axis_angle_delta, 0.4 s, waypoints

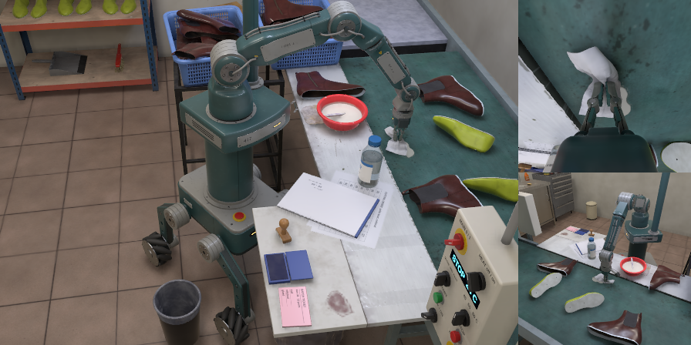R 355 491 668, 1 0 -100, 66 75 0, 4. Base. Camera 1238 -939 1894, -57 50 -66, 66 75 0

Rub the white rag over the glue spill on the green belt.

position: 4.9 -2.1 -0.3; rotation: 0.44 0.89 -0.10 0.3; gripper: 0.0
base: 0.0 0.0 0.0
